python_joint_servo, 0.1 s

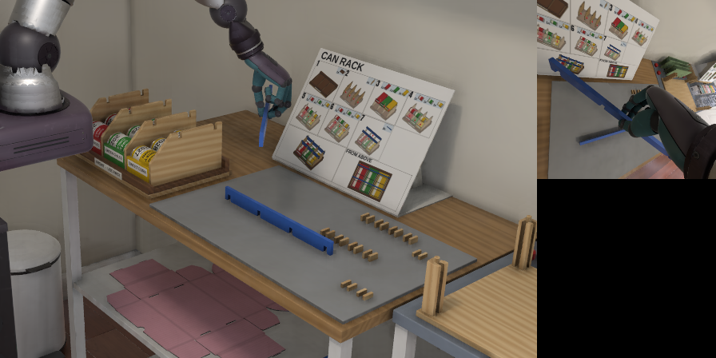R joints -16 33 -38 110 28 17 -1, 525 -136 1043, -11 8 -99, 80 -59 -13, 3, tips 16 39 125, 22 57 125, 5 55 123, -10 40 66, -21 39 60. Torso joints 795. Base. Camera -618 -1530 1662, 59 71 -39, 78 -63 4
arm.servo_j([-0.278, 0.569, -0.656, 1.918, 0.484, 0.299, -0.013])
arm.gripper.move(0.003)
arm.move_thumb(0.016, 0.039, 0.125)
arm.move_index(0.022, 0.057, 0.125)
arm.move_middle(0.005, 0.055, 0.123)
arm.move_ring(-0.010, 0.040, 0.066)
arm.move_little(-0.021, 0.039, 0.060)
torso.move(0.795)
base.move(0.000, 0.000, 0.000)

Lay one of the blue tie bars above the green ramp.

arm.servo_j([-0.420, 0.533, -0.642, 1.968, 0.445, 0.271, 0.006])
arm.gripper.move(0.000)
arm.move_thumb(0.016, 0.057, 0.118)
arm.move_index(0.021, 0.049, 0.122)
arm.move_middle(0.005, 0.047, 0.118)
arm.move_ring(-0.010, 0.040, 0.067)
